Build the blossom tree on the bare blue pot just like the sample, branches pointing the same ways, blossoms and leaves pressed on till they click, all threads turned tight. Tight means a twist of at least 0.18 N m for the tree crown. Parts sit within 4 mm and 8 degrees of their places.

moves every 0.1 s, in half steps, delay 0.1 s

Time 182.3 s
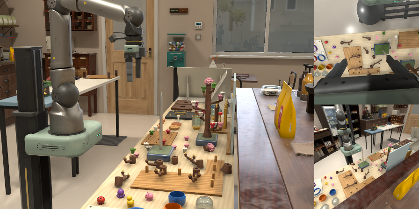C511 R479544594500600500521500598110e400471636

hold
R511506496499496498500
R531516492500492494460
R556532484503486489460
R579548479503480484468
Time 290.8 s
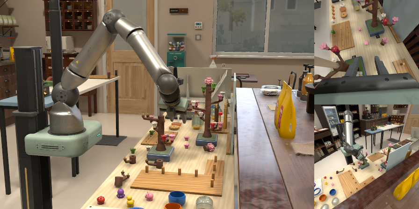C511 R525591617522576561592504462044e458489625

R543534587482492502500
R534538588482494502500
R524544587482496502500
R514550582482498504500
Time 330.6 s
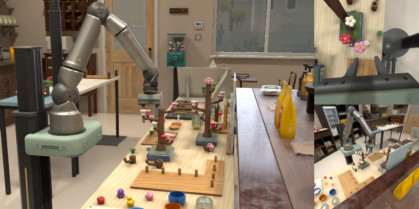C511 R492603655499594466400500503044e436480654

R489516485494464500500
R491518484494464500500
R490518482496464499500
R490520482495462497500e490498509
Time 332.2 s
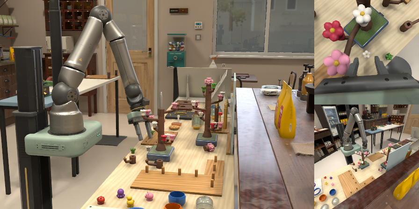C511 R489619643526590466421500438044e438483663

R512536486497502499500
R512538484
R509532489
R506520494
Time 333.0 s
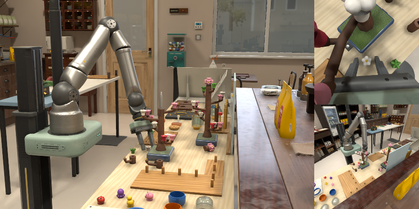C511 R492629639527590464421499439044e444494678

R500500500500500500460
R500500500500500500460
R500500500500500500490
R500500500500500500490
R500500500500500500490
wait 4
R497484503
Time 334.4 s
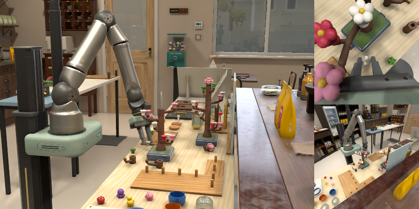C511 R490621642527589464421500439025e440485666

R496414554
R513424559500504500500
R531438557498506501500
R549448541498506501500
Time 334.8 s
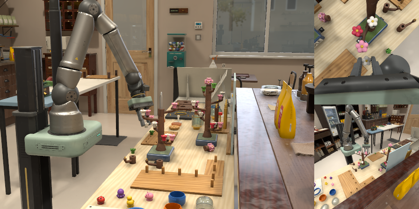C511 R490603653527589464420500440025e427476652

R557454515499508498500
R564450484501508497500
R567446460501506497500
R567440447499504498500
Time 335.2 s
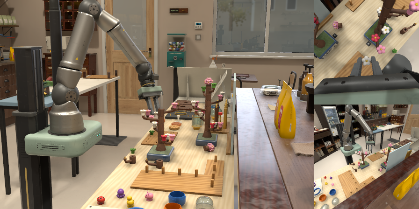C511 R500593658525589462417499444025e428476651

R565438446499504498500
R557434442500506500500
R549432436500510500500
R542430434500514500500
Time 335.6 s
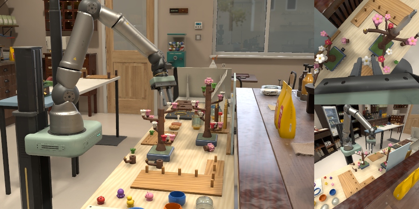C511 R515578645524589462415500448025e429475646

R534434435500516500500
R525452446500514500500
R516472464501510502500
R507488483
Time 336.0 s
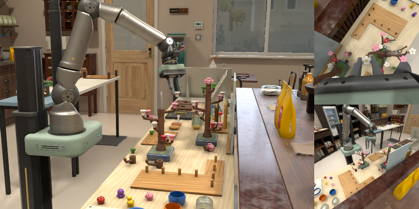C511 R523565632520589460410500456025e430475643

R503496495500502500500
hold
hold
R500514500
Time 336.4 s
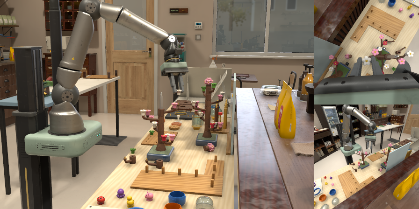C511 R524563629518590460409500459025e431475642

R500528500
R500534500e511506513
R498534501
R499530503
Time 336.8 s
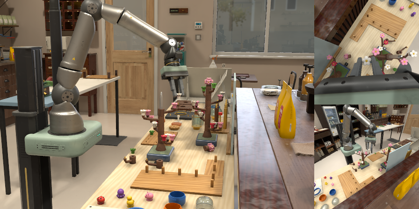C511 R524568629518590459409500459025e432476644

R500524500
R500522500
R500520500
R500518500
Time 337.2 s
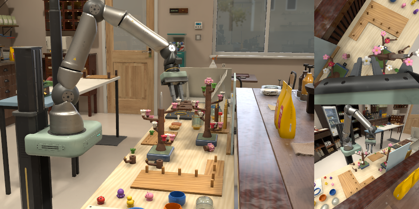C511 R524573629518590459409500459025e435477645

R498518501
R498518501
R498516501
R497506499
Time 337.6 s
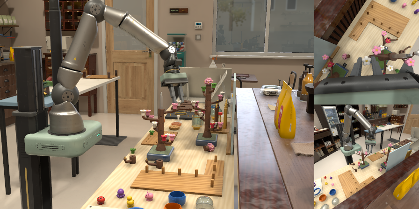C511 R524574629518589459409500459025e435477646

R497498499
R499490498
R500484500
hold
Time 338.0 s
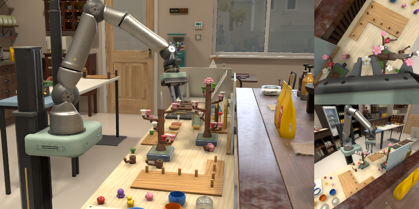C511 R524573629518590459409500459025e434477645

R501494502
hold
hold
hold
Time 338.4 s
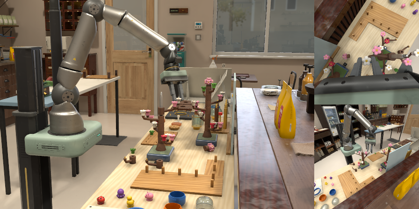C511 R524572629518590460409500459025e434477645

R500506500
R500512500500500500510
R500510500500500500509
R500504500
hold
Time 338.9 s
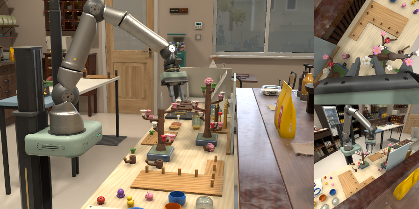C511 R524573629518590459409500459034e435477645

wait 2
R500498500
R500482500
R500466500
R501456491503502501500
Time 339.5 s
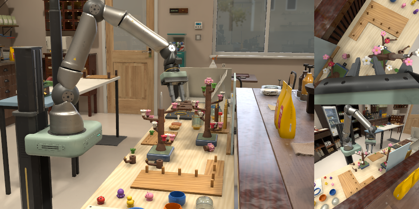C511 R524572629518590460409500459034e434477645

R505458482505506503510
R505478463512510505500
R498506448516516505500
R484528436521524506500
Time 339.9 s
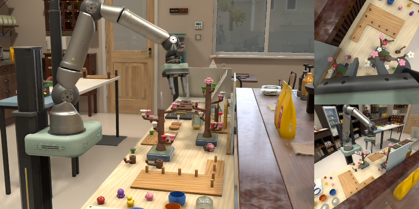C511 R525564625514592463407500463044e432476642

R467538437521528506500
R454540441521532506500
R449540447520534504500
R447540452518534503500
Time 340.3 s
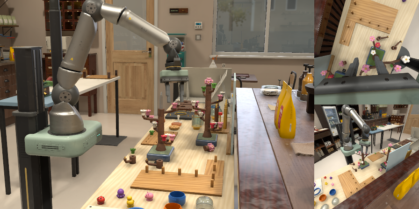C511 R518571611504597476401500483044e435477637

R448540456517532501500
R454538460516534499500
R458536461516534499500
R463534463515534500500
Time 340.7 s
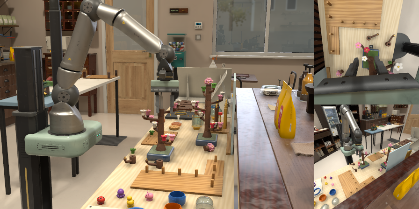C511 R507580601499599489400500509044e434476632

R466534465514534498500
R471534469513536496500
R477534474513536496500
R483532478513534496500
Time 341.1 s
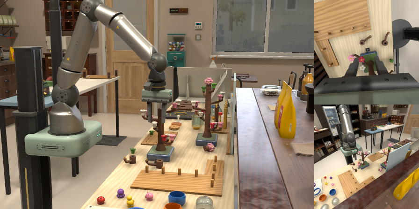C511 R500588593499600501406499535044e435477628

R487530479511534494500
R492530482510536493500e516508491
R498532486510536493500
R503530491508534491500
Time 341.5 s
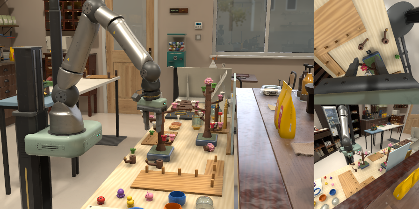C511 R497595589505599510419499559044e438478625

R506528494508534491500
R510528497508536491500
R514530498507536489500
R516530499507536489500
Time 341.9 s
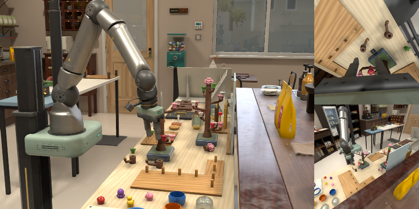C511 R498601587515598513438499578044e442480622

R519530500505536490500
R520530502503536489500
R520530504503534489500
R518528503503526491500
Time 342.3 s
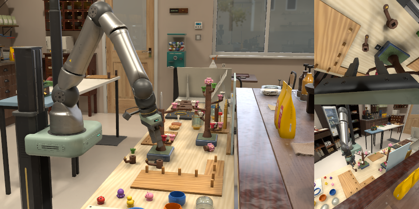C511 R502607587525596512459499591044e445482620

R513522502502518493500
R505512503
R501504502500502500500
hold
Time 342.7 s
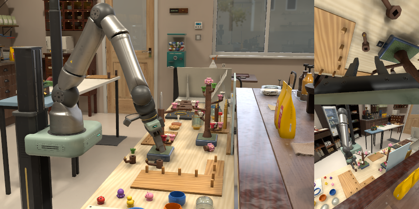C511 R505613588533594508476500597044e447483617

hold
R500514500
R500530500
R502548499
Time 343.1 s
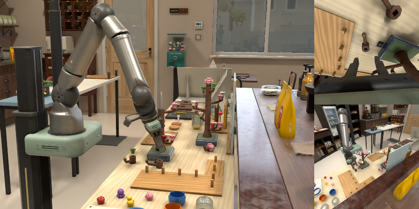C511 R505614588532594508476500597044e448484617

R500556500e533528466
R500552500e530526467
R500540500e520522471
R500528500e514516477
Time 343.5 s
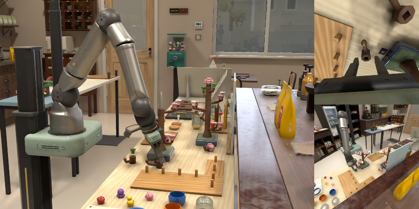C511 R505625588532594509476500597044e454489610

R500520500e510512484
R500510500e504506492
Re501502497
R500500500
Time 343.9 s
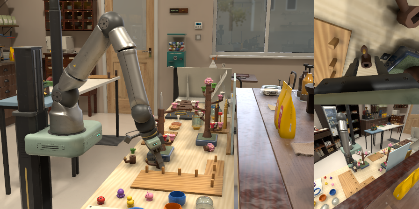C511 R505630588532594508476500597044e456492606

R500500500500500500460
R500500500500500500460
R500500500500500500460
R500500500500500500490
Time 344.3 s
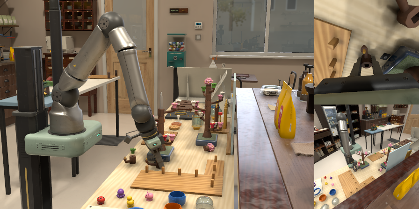C511 R505630588532594508476500597026e456492606

R500500500500500500490
R500500500500500500490
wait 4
R500482500
R500458500
R498432501500502500500
R496414499500506500500
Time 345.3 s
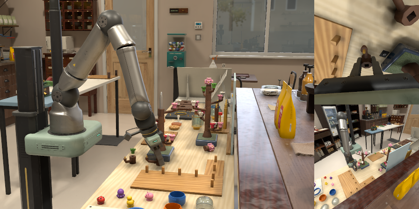C511 R505625588532594508476500597026e454490609

R487400500502514499500
R482396502503524501500
R475408502504532501500
R473426502504536501500
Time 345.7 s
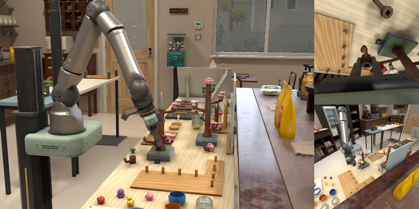C511 R503604588533594506486499599026e440479622

R473440502504538501500
R477448505504538501500
R480454509504538501500
R482456510504540501500
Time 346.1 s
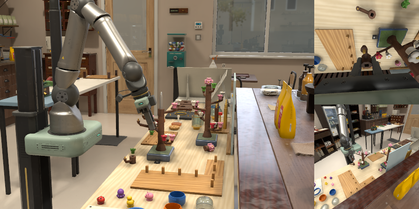C511 R497590589534594499514495599026e423473628

R485456513503540501500
R488454516502538499500
R494452521502538499500
R500450525502540499500
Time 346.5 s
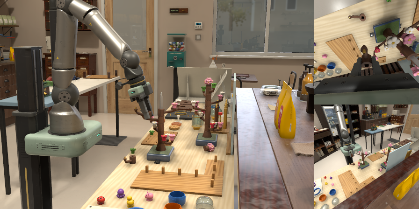C511 R493580592533594492542493591026e409471628

R505448530500540500500
R510446532500540500500
R517446539500540500500
R523450545500540500500
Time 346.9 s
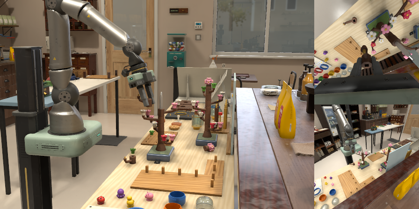C511 R494568598529594483567493574026e400471628

R526456548499538503500
R531464551497538505500
R534472554497538505500
R533478552497536505500
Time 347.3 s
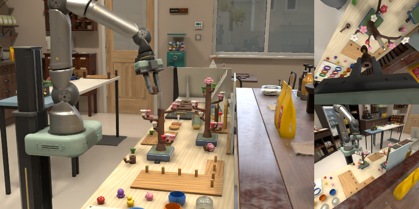C511 R500558609521594474585495552026e403470630

R525488540497528505500
R517500528499520504500
R509504514
R504502505500502500500
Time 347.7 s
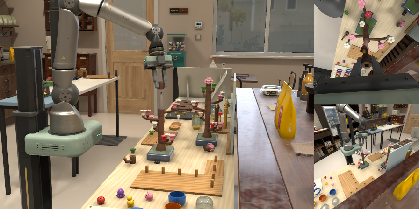C511 R505556618511594468595499532026e413471634

hold
hold
R499510498500502500505
R499520498502502499500
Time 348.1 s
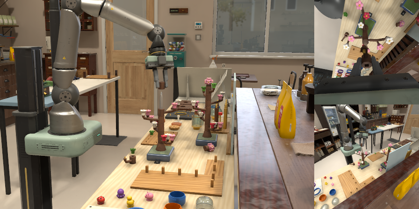C511 R506556618511594468595499531026e414471634

R499526498
R500528500
R500528500
R500530500
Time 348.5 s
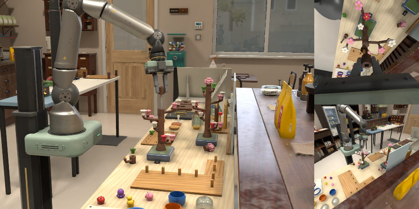C511 R506562618511594469595499530026e416471634

R500530500
R500534500
R501544502
R500550500
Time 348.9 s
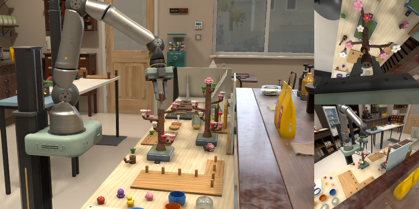C511 R506569618511594469595499530026e419472635

R500540500
R500526500
hold
R500502500500500500512
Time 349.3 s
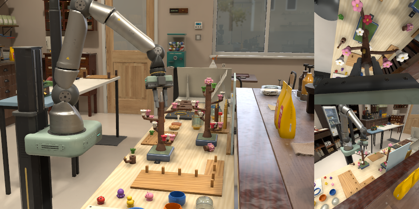C511 R506577618511594469595499530026e423473636

hold
hold
R500500500
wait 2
R498484507
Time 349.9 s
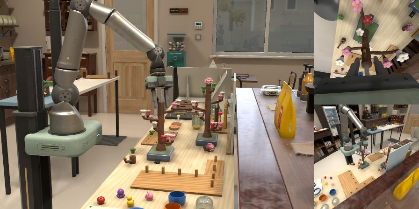C511 R506577618511594469595499530038e423473636

R496464514
R492446521
R488438527501502502506
R477440541503504501500
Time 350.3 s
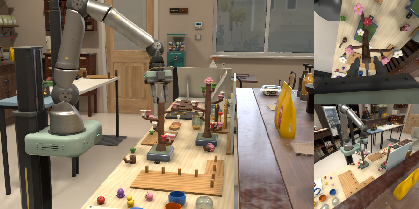C511 R505570621511594469595499530038e419472635

R468454550503508501500
R458480553504512501500
R453510549507516502500
R448544535509518501500
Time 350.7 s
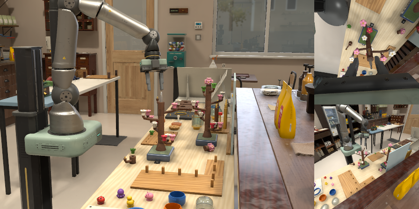C511 R498560631509595471597499525044e410471634

R449572525511522501500
R452590515511524501500
R459598509509526501500
R464602505509530501500
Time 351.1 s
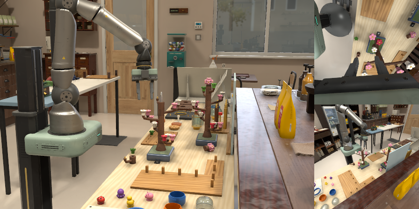C511 R487574637504597477600498509044e409471634

R469604502509532501500
R471602495506534500500
R472598486506536500500
R474592477506536498500e567520520
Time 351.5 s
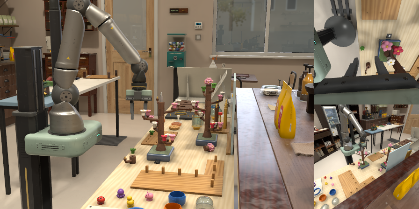C511 R480595637499598481599499488044e421472638

R476584472506534498500
R483566478506526498500
R490546482504518499500
R495524491
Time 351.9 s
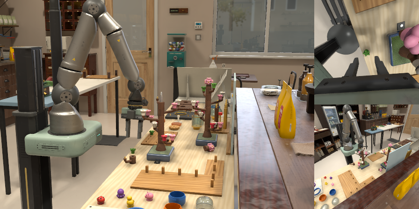C511 R475616632495599487592500460044e436477641

hold
R500500500
hold
R500502500
R500514500
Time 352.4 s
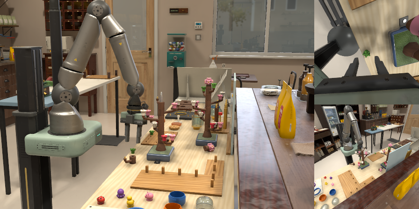C511 R474619631495599488590500457044e439479641

R502530499
R502540499
R500542500
R500534500
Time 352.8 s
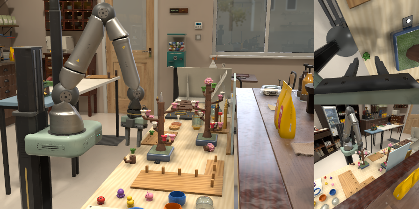C511 R474624631494599488590500457044e446482642

R500522500
R501510502
hold
R500500500
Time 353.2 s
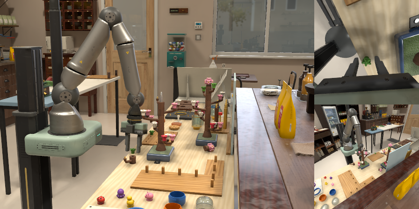C511 R474630631495599488590500457044e451485644

R499500498500500500460
R500500500500500500460
R500500500500500500473
hold
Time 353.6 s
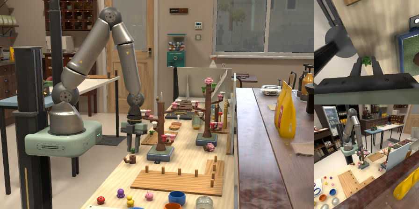C511 R474630631495599488590500457026e451485644

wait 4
R500484500
R501464502
R500438513502498499500
R502418525504494499500
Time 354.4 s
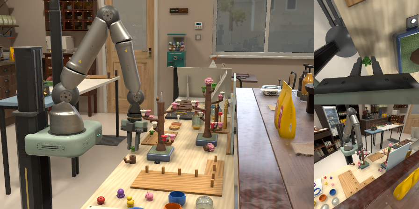C511 R474626631495599488590499457026e447483643

R503412537503490497500
R506414546503488497500
R511414547504488499500
R515410541502488499500
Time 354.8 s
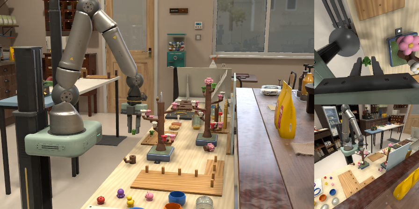C511 R475608638498599490593498463026e426474639

R522408531500490500500
R529408518498492501500
R537410503498492501500
R544412492497492503500
